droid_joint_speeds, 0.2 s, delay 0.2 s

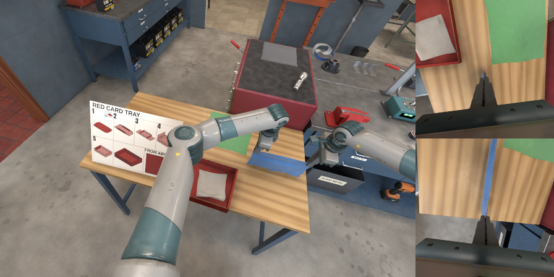R joints 98 24 -113 72 -82 68 -46, 770 -184 936, 14 1 -99, 99 4 14, 2. L joints 83 14 -83 68 75 -87 -34, 760 59 935, 13 0 -99, 99 3 13, 2. Torso joints 727. Base. Camera 181 186 1650, 62 12 -78, 29 -95 8

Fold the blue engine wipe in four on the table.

[-0.01, -0.01, 0.00, -0.03, 0.01, 0.00, -0.02, 0.98, 0.00, -0.01, 0.00, -0.04, 0.00, 0.01, -0.02, 0.98, 0.000, -0.002, 0.000, 0.00]
